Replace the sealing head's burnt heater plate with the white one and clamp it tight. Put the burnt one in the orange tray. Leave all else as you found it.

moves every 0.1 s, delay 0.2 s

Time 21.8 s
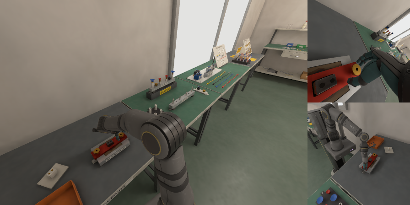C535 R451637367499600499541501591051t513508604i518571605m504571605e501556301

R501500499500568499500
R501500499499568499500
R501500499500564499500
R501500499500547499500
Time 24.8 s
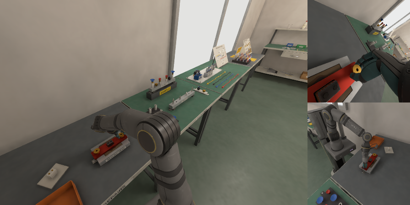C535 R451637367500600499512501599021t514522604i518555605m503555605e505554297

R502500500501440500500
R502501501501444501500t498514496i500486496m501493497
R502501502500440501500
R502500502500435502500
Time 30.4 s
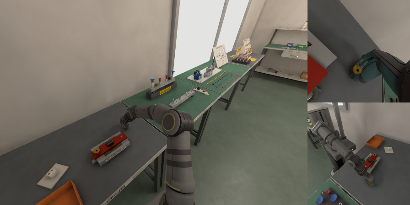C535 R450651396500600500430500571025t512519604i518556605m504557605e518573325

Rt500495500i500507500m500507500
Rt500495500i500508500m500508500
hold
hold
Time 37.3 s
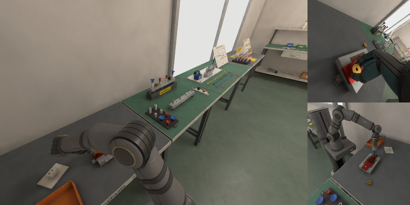C535 R426638342501600500535500594021t512521604i518556605m504554605e488558295

R501499500500445500500t502518495i499486496
R501499500500447500500
R501499500501461500500t501517495
hold
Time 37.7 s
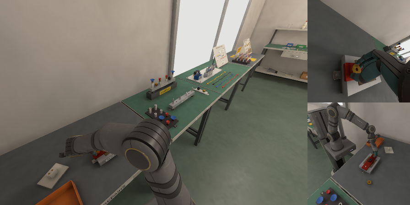C535 R425638342500600500481500598022t513521604i518556605m503554605e498553290

hold
hold
hold
hold
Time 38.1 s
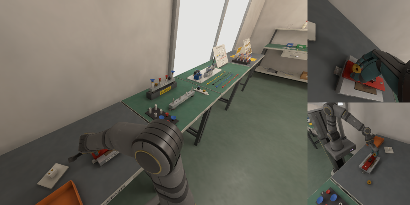C535 R425638342500600501456499590021t513522604i518556606m503554605e501552289

Rt500512497i500489497m500497499
Rt500504499i500496499m500499500
Rt500499500i500501500m500501500
Rt500499500m500501500
Rt500498500i499502500m500502500
R501499501t500498500i500502500m500502500
Rt500495500i500506500m500506500
Rt500490500i500510499m500511500
Rt500490500i500510499m500512500
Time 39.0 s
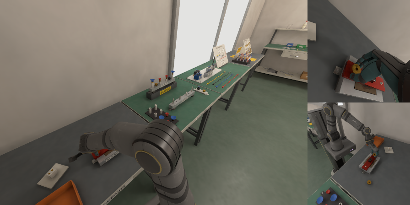C535 R426638342500600501456499590028t513519604i518560606m503558605e501552289

hold
Rt499497500i500503500
hold
hold
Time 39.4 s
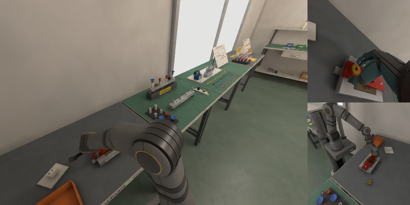C535 R426638342500600501456499590049t513509604i518570605m503570605e501552289

hold
R497501506499499500500
R495502512
R498502517
R502501519
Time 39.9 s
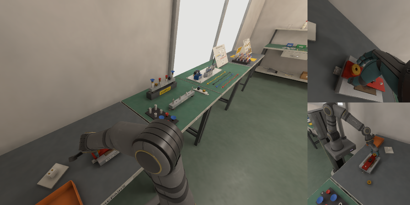C535 R425638343500600500456500590050t512508604i518571605m503570605e500553290

R503500520
R501500520
R496500520
R491500517t500508501
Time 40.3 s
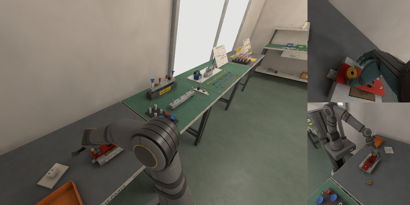C535 R425639349500600500455500590056t512502604i518571605m503570605e499554293

R486500512t503509501
R483499505t505509501
R483499498t507508500
R485499491t509505500
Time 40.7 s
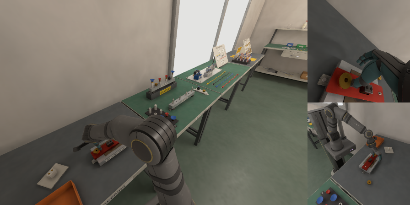C535 R422639353500600500455500589050t507509604i518571605m503570605e497556296

R491500486t509500500
R497500482t508496501
R504501482t506492501
R509501484t503489501
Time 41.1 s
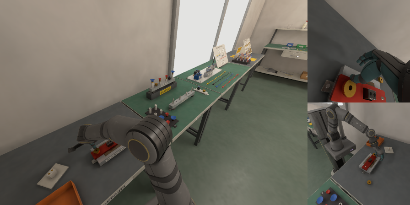C535 R419638349500600500455500590040t517519604i518571605m503570605e496556296

R514501489t499487500
R517501495t495487500
R517500502t493489500
R515500508t492493500
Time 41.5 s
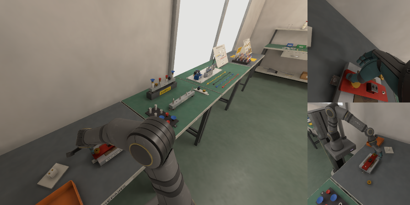C535 R422638346500600500456500590052t521507604i518571605m503570605e498554293

R510500514t490497500
R505500517t490502500
R499500518t491505500
R493500516t494509500
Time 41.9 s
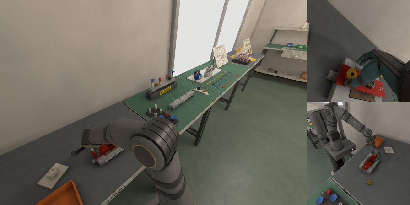C535 R425638349500600500456500590060t514498604i518571605m503570605e499554293

R487499511t498510500e494506514
R485499506t502511500
R484499499t505510500
R486499492t508508501
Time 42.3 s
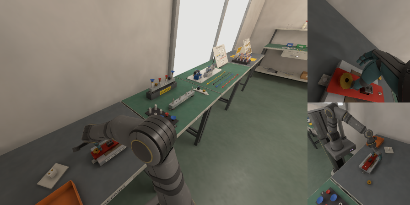C535 R422638353500600500455500589054t504505603i518571605m503570605e497556296

R490500486t510504501
R496500482t511500501
R502501482t511495501
R509502483t509489502
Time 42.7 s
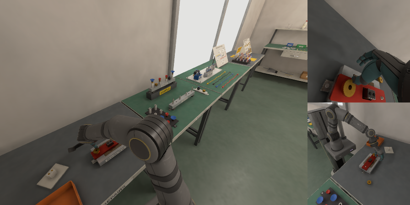C535 R419638350500600500455500589038t509520603i518571605m503570605e496556296

R514502487t504484502
R518501492t499482501
R518500490t495484500
R517499486t494489500
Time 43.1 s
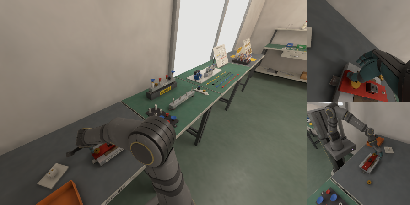C535 R421638346500600500456500590048t522511605i518571605m503570605e498554294

R512498487t492495500
Rt495503500
Rt497507500
hold
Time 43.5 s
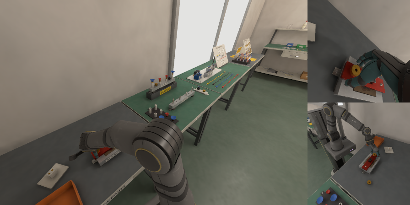C535 R425638342500600500456500590057t514501604i518571605m503570605e501552289

hold
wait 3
R497501506
R495501512
R498501517
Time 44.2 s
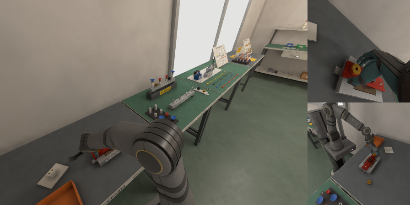C535 R426638342500600500456500590051t513507604i518571605m503570605e501552289

R502501519
R503500520
R501500520t499503500
R496500519t499505500
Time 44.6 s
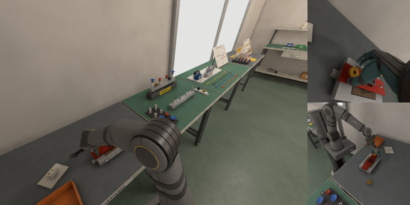C535 R425638347500600500456500590054t513504604i518571605m503570605e500553292

R491500517t500508500
R486500512t502510501
R483500506t505511501
R483499498t507509501
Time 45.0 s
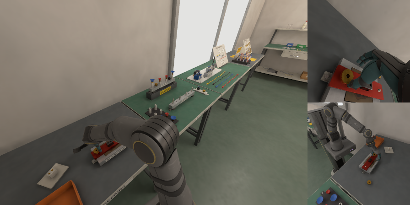C535 R424638352500600500455500590055t508503604i518571605m503570605e498555296

R485499491t509506500
R490500486t509501500
R496500483t508497500
R503501482t506493501
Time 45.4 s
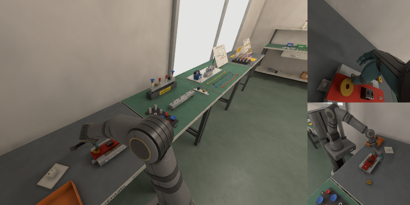C535 R419638352500600500455500589041t510517604i518571605m503570605e496556297

R509501483t504489501
R514501488t500487501
R517500494t496486501
R517500502t493488500
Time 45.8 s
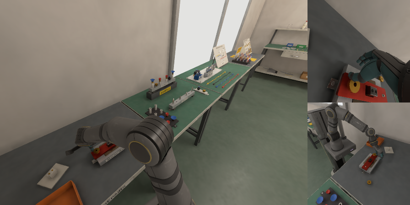C535 R420638347500600500456500590042t521516604i518571605m503570605e497555294

R515500508
R511500514t491496499
R505500517t490501499
R499500518t491505500
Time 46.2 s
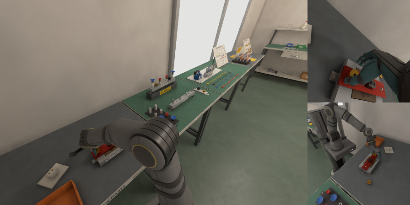C535 R424638347500600500456500590058t518501604i518571605m503570605e499554293

R493499517t494507500
R487499512t498509500
R484499506t502510500
R484499499t505509501
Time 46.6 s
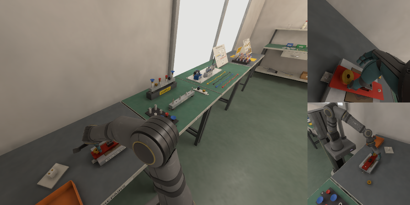C535 R424638352500600500456500590058t506501603i518571605m503570605e498555295

R486499493t508507501
R490500487t510504501
R495501483t511500501
R501501481t511495501
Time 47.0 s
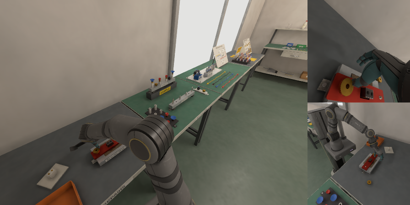C535 R420638352500600500455500589044t505514603i518571605m503570605e496556296

R508502481t509489502
R518501479t505484502
R524500478500502500500t500483501
R522499483500512500500t496485500
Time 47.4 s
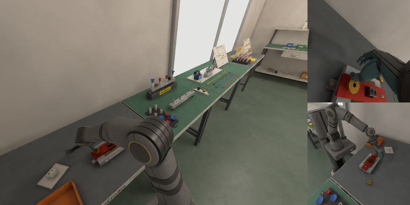C535 R420638346500600500455500590042t521516605i518571605m503570605e498554293

R514499490500525500500t494492499
R505500496500542500500t494501500
R501500500500555500500t496505500
R500499500500564500500
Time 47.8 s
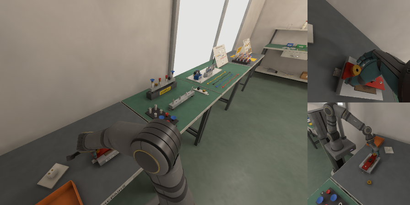C535 R425637342500600500469500595056t516503604i518571605m503570605e498553290

R500499501500568499500t499503500e457526523
R501500500500569499500
R501500500500570499500
R502500500500570499500
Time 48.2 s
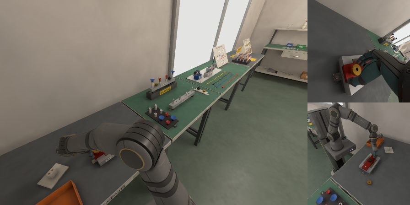C535 R425637342499600499535501594051t513507605i518571605m503570605e486560296

R501500499500566499500
R501500500500548499500
R501499500500528499500
R501499500
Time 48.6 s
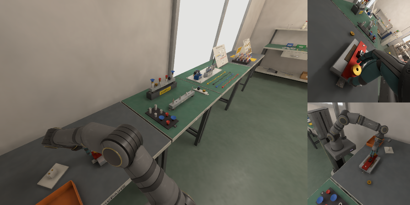C535 R425637342499600500589501546051t513508605i518571605m503570605e474571302

hold
hold
hold
R501499501t500502500i500497500m500497500
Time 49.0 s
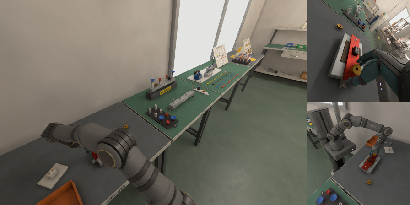C535 R425637342500600500595500531050t513508605i518571605m503570605e472574303

Rt500505500i500495500m500495500
Ri500495500m500495500
Rt500504500i500495500m500495500
R501499501500499500500t500504500i500495500m500495500
R501499501500498500500t500504500i500495500m500495500
R501499501500496500500t500504500i500495500m500495500
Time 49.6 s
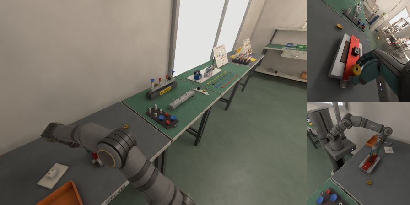C535 R426637342500600500595500531038t513513605i518564605m503564605e472573303

R501500500500495500500t500504500i500495500m500495500
R501500500500493500500t500504500i500495500m500495500
R501500500500491500500t500505500i500495500m500495500
R500499501500483500500t500505500i500495500m500495500
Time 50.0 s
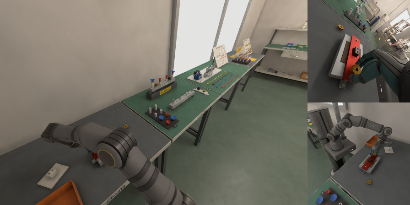C535 R426637342500600500594500535029t513517605i518559605m503558605e473572302

R501499501500472500500t499500500i500500499m500495500e516483494
R500499501500455501500t500505499i500497499m500499499
R500500500500441501500t500512497i500492498m501497498
R500499500500431501500t501515496i500490498
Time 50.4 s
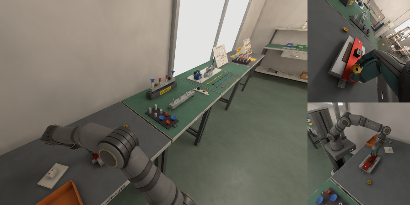C535 R426637342500600500585500553025t513518605i518557605m503554606e477568300

R501499500500427500500m501496499
R501499500501425500500t501515496i499490497m500495498
R501499500501425500500t501517496i499489497
R501499499500426500500t501519495i499488496m500494498
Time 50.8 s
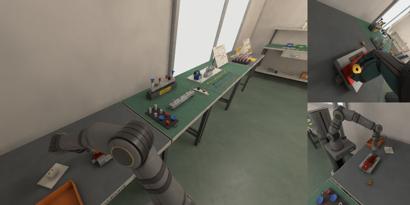C535 R425637342500600499530501596022t513520604i518555605m504554605e491557294

R501500499500429500500
R501500500500436500500i499487496
R501500501501443501500t501517495e522498510
R501500501501449501500
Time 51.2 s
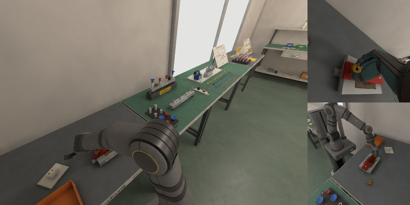C535 R426637342501600499453502588021t514522604i518557605m503555605e502552289

R501501501500447501500
R500501501499441501500
R500499501498434501500
R500498501498429502500
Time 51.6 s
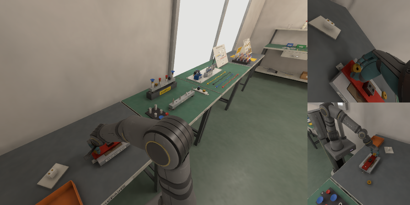C535 R426638342502600501412501548021t514523604i517557605m503555605e510554299

R500498501498426502500
R501499501498425502500
R501499501498424501500
R501500501498424501500
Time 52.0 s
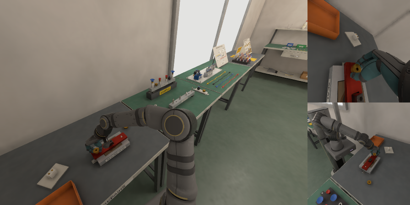C535 R425637342501600502403502475021t513522604i517557605m503555605e518570323

R501501501499425500500
R501501500499425500500
R501500500499437499500
R501498500499458499500
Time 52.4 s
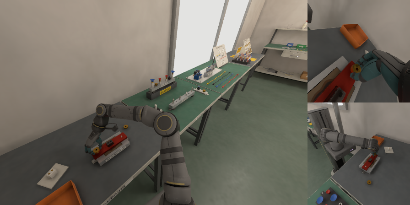C535 R425637342499600501452500412021t513522604i517557605m503554605e503587333

R501496500
R501495500t499511497i500490497m501495498
R501495500
hold
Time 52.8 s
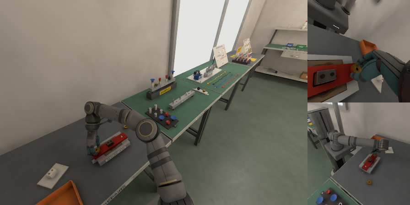C535 R426637342500600500496500400021t513522604i517556605m503554605e492592332

hold
hold
hold
Rt502513497
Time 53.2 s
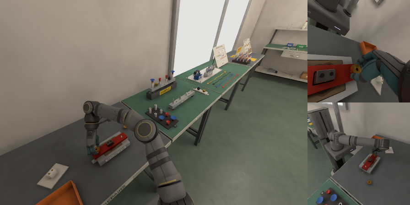C535 R425636342500600500497500400022t512521604i518556605m504554605e492591332

R500498500500502500500
R497490501500512500500
R491481501500525500500
R478478502500544500500e519483499
R465481502500560500500t501514496e524478497
